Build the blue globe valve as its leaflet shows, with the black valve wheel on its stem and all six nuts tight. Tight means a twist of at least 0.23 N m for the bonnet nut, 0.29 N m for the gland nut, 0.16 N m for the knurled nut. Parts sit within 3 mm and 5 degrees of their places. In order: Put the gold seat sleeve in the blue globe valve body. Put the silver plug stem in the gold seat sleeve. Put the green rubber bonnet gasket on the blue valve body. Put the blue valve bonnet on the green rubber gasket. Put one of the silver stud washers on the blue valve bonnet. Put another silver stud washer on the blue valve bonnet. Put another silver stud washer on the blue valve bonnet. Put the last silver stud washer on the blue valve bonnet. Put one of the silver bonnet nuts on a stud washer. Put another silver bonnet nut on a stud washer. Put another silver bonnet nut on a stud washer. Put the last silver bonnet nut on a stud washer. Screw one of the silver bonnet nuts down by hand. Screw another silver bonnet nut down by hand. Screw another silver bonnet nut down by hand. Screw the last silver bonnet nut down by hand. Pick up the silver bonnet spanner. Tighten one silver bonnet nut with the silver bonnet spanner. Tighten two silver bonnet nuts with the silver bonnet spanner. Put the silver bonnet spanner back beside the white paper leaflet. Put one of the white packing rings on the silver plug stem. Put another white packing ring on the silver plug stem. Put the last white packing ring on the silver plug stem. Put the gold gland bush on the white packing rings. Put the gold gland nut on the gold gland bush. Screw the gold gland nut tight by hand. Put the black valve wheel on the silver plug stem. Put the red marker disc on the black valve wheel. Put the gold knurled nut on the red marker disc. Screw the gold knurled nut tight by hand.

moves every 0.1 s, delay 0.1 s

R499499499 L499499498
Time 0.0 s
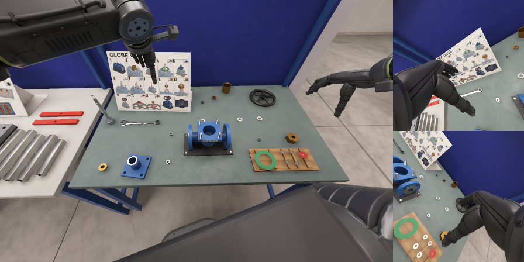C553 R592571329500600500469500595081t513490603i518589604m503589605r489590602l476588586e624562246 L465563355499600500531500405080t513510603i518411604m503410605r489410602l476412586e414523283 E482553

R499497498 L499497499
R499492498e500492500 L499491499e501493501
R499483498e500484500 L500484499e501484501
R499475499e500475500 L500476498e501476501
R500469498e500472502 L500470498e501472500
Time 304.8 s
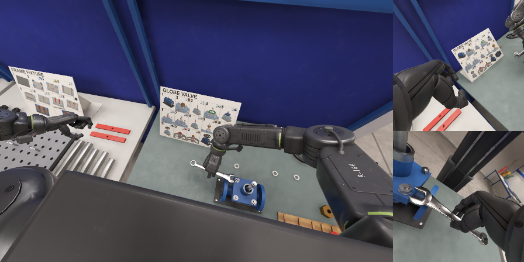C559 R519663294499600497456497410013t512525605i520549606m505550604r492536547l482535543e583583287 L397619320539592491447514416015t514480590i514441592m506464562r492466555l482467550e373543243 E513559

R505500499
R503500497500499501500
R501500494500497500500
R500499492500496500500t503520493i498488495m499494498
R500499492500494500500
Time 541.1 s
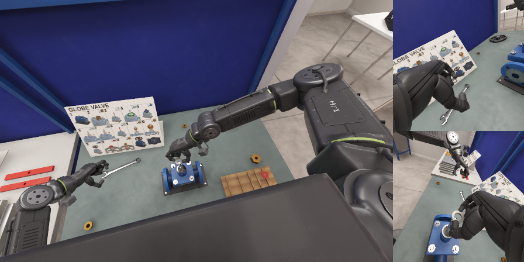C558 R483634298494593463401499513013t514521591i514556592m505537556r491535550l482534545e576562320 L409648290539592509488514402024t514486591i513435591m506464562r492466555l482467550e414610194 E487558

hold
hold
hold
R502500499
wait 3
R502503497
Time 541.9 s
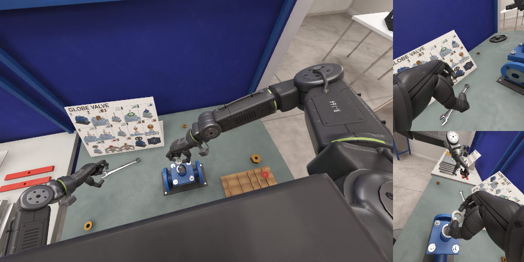C558 R483634298494593463401499513013t515521591i514556592m505537556r492534550l482534545e576562320 L409648290539592509488514402024t514486591i513435591m506464562r492466555l482467550e414610194 E487558

R502506496
R502512496
R501517497
R501522498
R501524499
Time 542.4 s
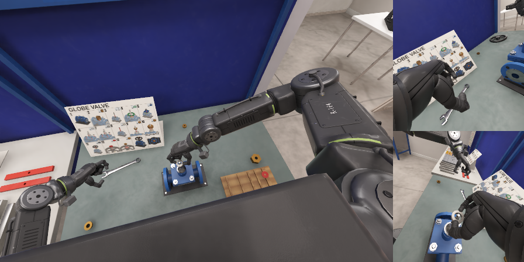C558 R483638297494593463401498513013t515521591i514556592m505537556r492534550l482534545e576565319 L409648290539592509488514402024t514486591i513435591m506464562r492466555l482467550e414610194 E487558

R501526499e492513499
R501525499e492512499
R501523499e492511499
R501521499e493510499
R501518499
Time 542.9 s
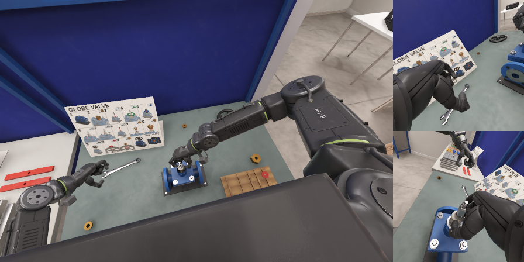C558 R484650297494593463401499513013t515521591i514556592m505537556r492534550l482534545e573571319 L409648290539592509488514402024t514486591i513435591m506464562r492466555l482467550e414610194 E487558

R501514500i501497499m500500501
Rt500501500i500499500m500500501
R501504499t500499500i500501500m500500499
Rt500498500i500501500m500500499
R501500499t500498500i500502500
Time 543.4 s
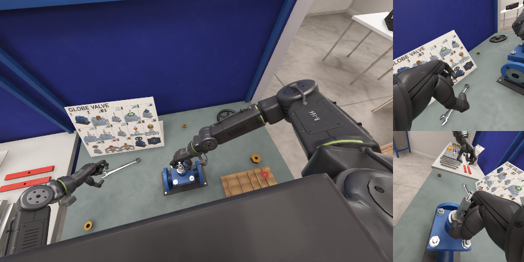C558 R484654297494593463401499513015t515520591i514558592m505537556r492534550l482534545e571573318 L409648290539592509488514402024t514486591i513435591m506464562r492466555l482467550e414610194 E487558

Rt500497500i500502500
Rt499495500i499506500m500500501r500500501l500500501
Ri499506499m500500504r500500502l500499502
Rm500500505l501499503
Rr500500502l501500503
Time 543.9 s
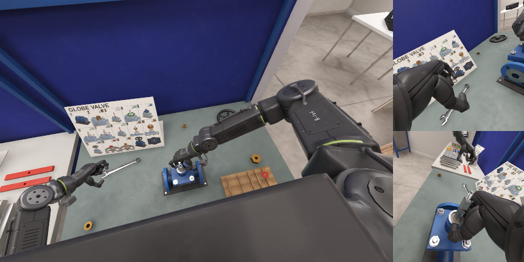C558 R484654297494593463401498513023t514514591i513564592m505537559r492534552l482533547e571573318 L409648290539592509488514402024t514486591i513435591m506464562r492466555l482467550e414610194 E487558

Rm500500502
Rr500500502
Rm500500501l500500501
Rr500500502
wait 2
R502493509
R503486520
R505482535
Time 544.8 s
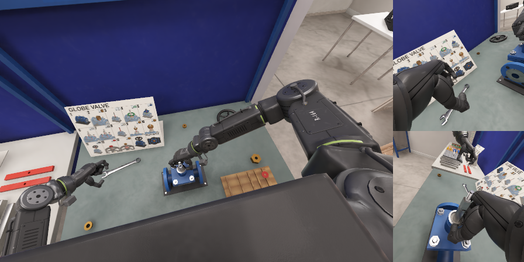C558 R484654298494593463401499513024t514514591i513565591m505537562r492534555l482533550e571573319 L409648290539592509488514402024t514486591i513435591m506464562r492466555l482467550e414610194 E487558

R506480543
R506473535
R504466521
R502464508
R501469501e505479503
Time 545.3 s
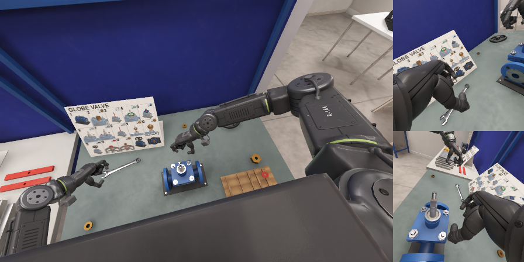C558 R486644313494593463401498513024t514514591i513565591m505537562r492534555l482533550e575567318 L409648290539592509488514402024t514486591i513435591m506464562r492466555l482467550e413610194 E487558

R500480499e503486502
hold
hold
hold
hold
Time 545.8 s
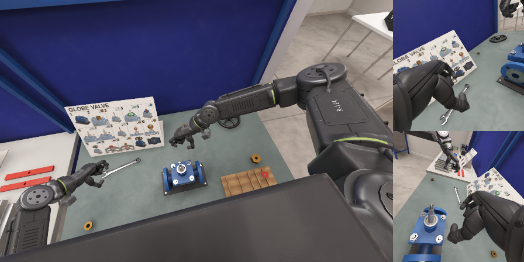C558 R486635313494593463401498513024t514514591i513565591m505537562r492534555l482533550e577562319 L409648290539592509488514402024t514486591i513435591m506464562r492466555l482467550e414610194 E487558

hold
R499499498
R495497496500499502500
R490495492499498504500e499511498
R484492488498497507500e499520496
R479489485498497509500e499528493
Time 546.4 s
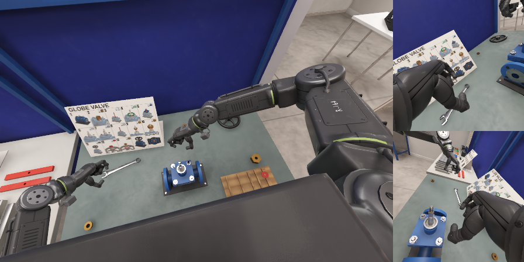C558 R484635313492593463401497512024t514514591i513565591m505537562r492534555l482533550e577563319 L409648290539592509488514402024t514486591i513435591m506464562r492466555l482467550e414610194 E487558

R475485484498497511500e499532491
R473481485497498513500e499536488
R474478488497499515500e500542483
R477475494497501517500e503547477
R482474500498504517500e503550472
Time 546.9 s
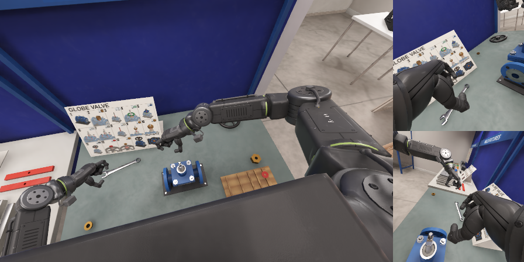C558 R472628306479589459402481508024t514514591i513565591m505537562r492534555l482533550e576577315 L409648290539592509488514402024t514486591i513435591m506464562r492466555l482467550e414610194 E487558

R490476509498508517500e505550466
R500479518498511516500e507550459
R513486526499514514500e509548453
R527494533499518511500e511545447
R542505537499521507500e514540442
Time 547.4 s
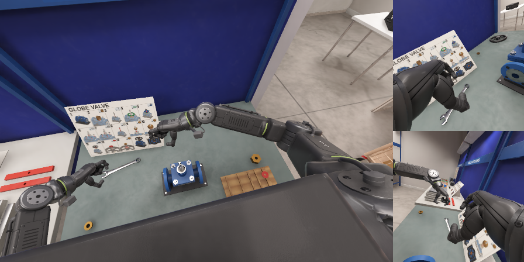C558 R468617312454579461411458520024t514514591i513565591m505537562r492534555l482533550e578598300 L409648290539592509488514402024t514486591i513435591m506464562r492466555l482467550e414610194 E487558

R556516538498523503500e515534439
R569526536497524499500e516528437
R580533530497525495500e516521436
R589539522497524491500e517514436
R594541513496523488500e517508438
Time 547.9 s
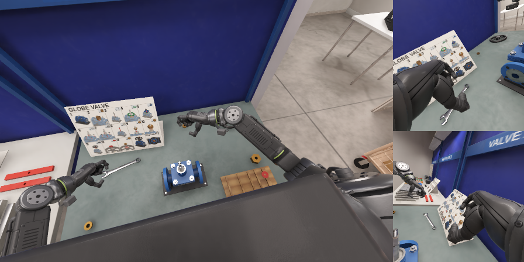C558 R492624328440576476425456549024t514514591i513565591m505537562r492534555l482533550e585612274 L409648290539592509488514402024t514486591i513435591m506464562r492466555l482467550e413610194 E487558

R596541503496522486500e516502441
R594537495495520485500e515497446
R588532488495517485500e514494452
R579526485495514485500e512492460
R567521483496511487500e510491467
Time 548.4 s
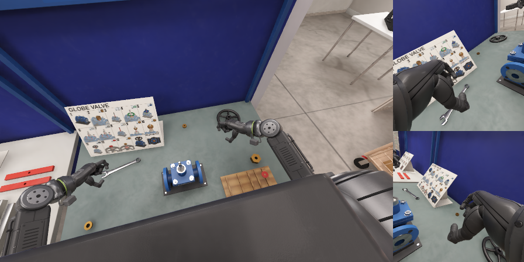C558 R533641331449586489439473574024t514514591i513565591m505537562r492534555l482533550e591613249 L409648290539592509488514402024t514486591i513435591m506464562r492466555l482467550e413610195 E487558

R553515485496509489500e508492475
R538510488497506492500e506494482
R522505493498503495500e503496491
hold
hold
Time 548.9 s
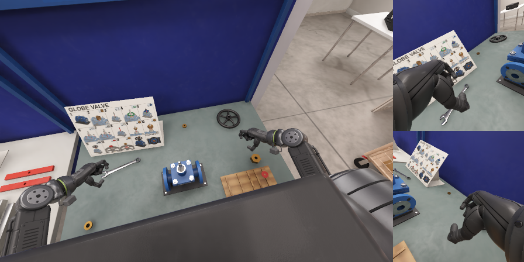C558 R555648325461591491446485583024t514514591i513565591m505537562r492534555l482533550e594610238 L409648290539592509488514402024t514486591i513435591m506464562r492466555l482467550e413610195 E487558

R500500499
hold
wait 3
R499500500
hold
hold
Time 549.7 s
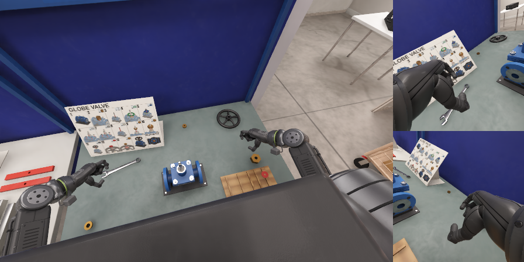C558 R556648325462592490446486583024t514514591i513565591m505537562r492534555l482533550e594610238 L409648290539592509488514402024t514486591i513435591m506464562r492466555l482467550e413610195 E487558

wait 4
L493506491499501500500t500502500i500499500
L485513481498502500500
L476520470497503501500
L470525463497504501500
L467527459497504501500
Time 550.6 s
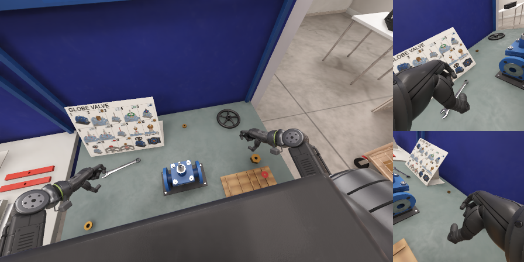C558 R555648325461592490446486583024t514514591i513565591m505537562r492534555l482533550e594610238 L405652285539592506486512402026t514488591i513434591m506464562r492466555l482467550e412609193 E487558

L466528458496504501500
L466528458496504501500
L466529458496505501500e487490497
L467530458496505501500e482488500
L467530459496505502500e478486503
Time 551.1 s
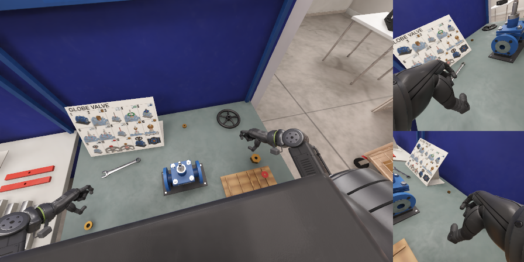C558 R555648325461592490446486583024t514514591i513565591m505537562r492534555l482533550e594610238 L390664267538592499480508402026t514488591i513434591m506464562r492466555l482467550e409605190 E487558

L468533461496504502500e479489509
L470536464496504502500e482496517
L476538471496504501500
L483538478496504501500
L490533487e490506528
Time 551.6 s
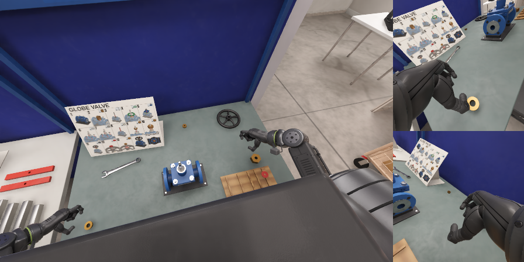C558 R556648325462592490446486583024t514514591i513565591m505537562r492534555l482533550e595610238 L376680250537592492473503404026t514488591i513434591m506464562r492466555l482467550e402602195 E487558

L495526493498502502500e492504523
L498517496
L499510498
hold
hold
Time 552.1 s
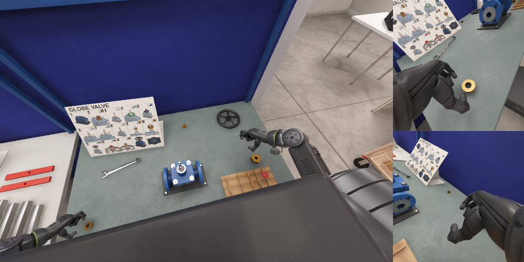C558 R556648325462592490446486583024t514514591i513565591m505537562r492534555l482533550e595610238 L373690246536593489470500405026t514488591i513434591m506464562r492466555l482467550e399604205 E487558

hold
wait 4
L502500500
hold
hold
hold
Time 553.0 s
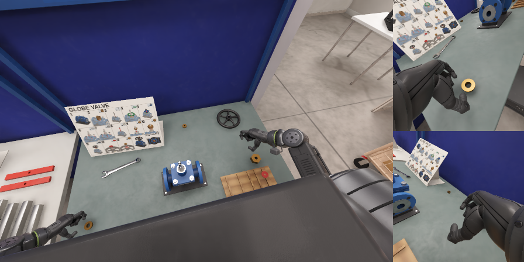C558 R556648325462592490446486583024t514514591i513565591m505537562r492534555l482533550e594610238 L373691246535593489470500405026t514488591i513434591m506464562r492466555l482467550e399605205 E487558

L507503500
L513507500500500499500
L514512500
L511515500
L507515500
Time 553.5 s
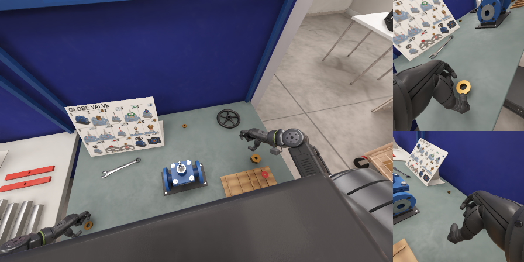C558 R555648325462592490446486583024t514514591i513565591m505537562r492534555l482533550e594610238 L377694247536593489470500405026t514488591i513434591m506464562r492466555l482467550e401606205 E487558

L503513500
hold
L500503500
hold
L501500499
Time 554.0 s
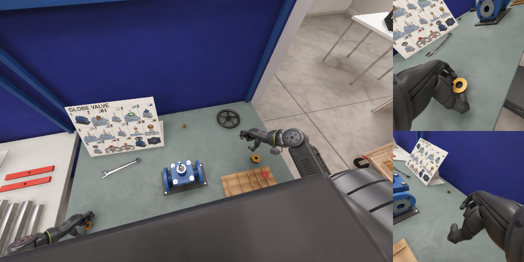C558 R556648325462592490446486583024t514514591i513565591m505537562r492534555l482533550e595610238 L378698247536592489470500405026t514488591i513434591m506464562r492466555l482467550e401608209 E487558

Lt500497500i500503500
Lt500495500i500505500
hold
Li501505500
Li500505500
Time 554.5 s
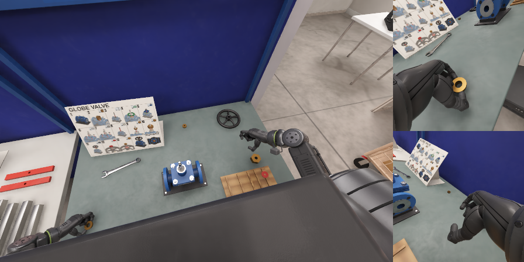C558 R555648325462592490446486583024t514514591i513565591m505537562r492534555l482533550e594610238 L378698247536593489470500405020t514484591i514439591m506464562r492466555l482467550e402608209 E487558

Lt500503500i500501500
Lt500499499i500502499m500500499r500500499l500500499
Lt500497499i500503499m500500497r500500497l501500498
Lt500496499i501505499
Lt500496500i501505499m500500497r500500498l501500498
Lt500496499m500500497r500500498l500500498
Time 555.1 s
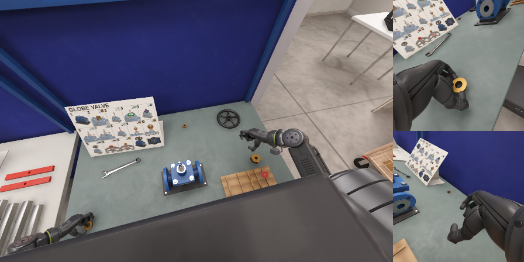C558 R556648325462592490446486583024t514514591i513565591m505537562r492534555l482533550e594610238 L378698247536592489470500405018t514483590i514441591m506464559r492466553l483467548e402608209 E487558

Lr500500498l500500498
Li500505499m500500497r500500498l500500498
hold
L500498499r500499498l500499498
L500489500
L500477500
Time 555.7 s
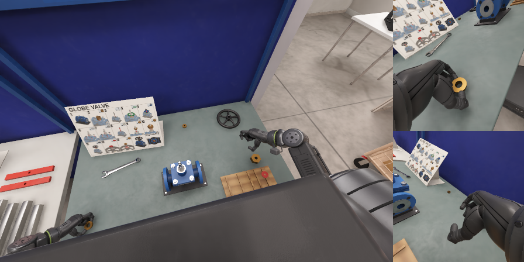C558 R555648325462592490446486583024t514514591i513565591m505537562r492534555l482533550e594610238 L378698246536592489470500405017t514482591i514441592m506463555r492466550l482467545e401608209 E487558

L504462502
L511451504
L526449509
L540452515
L550458519e507479464
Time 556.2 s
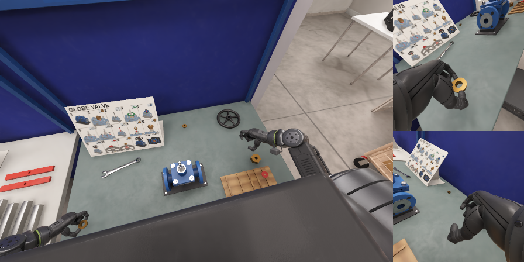C558 R556648325462592490446486583024t514514591i513565591m505537562r492534555l482533550e595610238 L381683248535593488470499405017t514482591i514441592m506463555r492465549l482466544e402601192 E487558

L555463521
L557465522
L557466522
L557467521501501498500
L556467521501502499500
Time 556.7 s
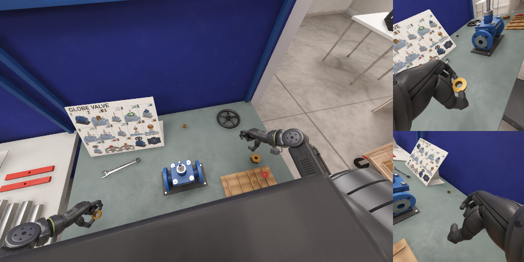C558 R555648325462592490446486583024t514514591i513565591m505537562r492534555l482533550e594610238 L404666257535593488470499405017t514482591i514441592m506463555r492465549l482466544e404593179 E487558

L556467522501507499500
L557467523501512499500
L557467523500515498500
L556468523500516499500
L556468522500517499500
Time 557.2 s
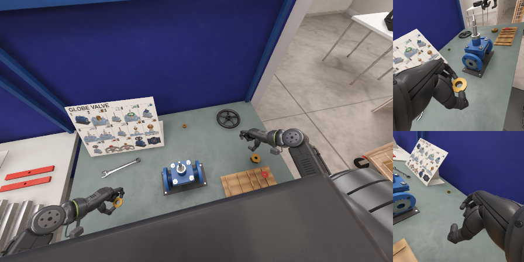C558 R555648325462592490446486583024t514514591i513565591m505537562r492534555l482533550e594610238 L429652266534593484459500409017t514482591i514441592m506463555r492465549l482466544e402592182 E487558

L556467522500517499500
L556467522500517499500
L556467523501516499500e493524558
L556468524501516499500t500498499i501506497m500499499r500499499e491520569
L555469526500517499500e493516579
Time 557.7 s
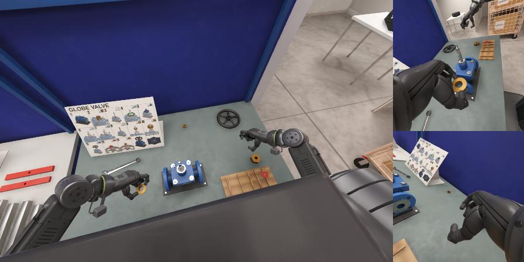C558 R555648325462592490446486583024t514514591i513565591m505537562r492534555l482533550e594610238 L454638275529593476437499422017t514482591i514441592m506463555r492465549l482466544e397601200 E487558

L554474531500517499500e500513587
L551481536500516499500e508508590
L544491540500515499500e512501584
L535501540501513500500e513495572
L524509533501509500500e510493550
